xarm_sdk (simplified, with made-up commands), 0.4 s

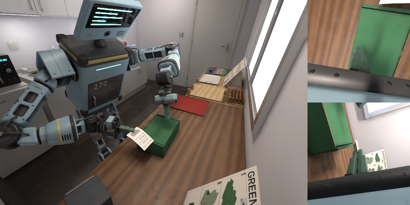R 468 -130 131, 86 50 -9, 10 0 100, 0. L 555 50 154, 35 -26 -90, -93 -20 -31, 0. Base. Camera 879 -470 586, -55 68 -49, 78 63 0
right.set_servo_cartesian([468.3, -130.1, 130.9, 95.0, -2.8, 120.1])
right.set_gripper_position(2)
left.set_servo_cartesian([555.1, 49.8, 154.2, -161.2, -18.5, -84.0])
left.set_gripper_position(0)
base.move(0.0, 0.0, 0.0)

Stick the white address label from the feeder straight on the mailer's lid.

right.set_servo_cartesian([471.4, -2.9, 129.9, 95.3, -3.0, 125.5])
left.set_servo_cartesian([555.1, 50.0, 154.3, -161.2, -18.5, -84.1])
base.move(-0.2, 0.1, 0.0)
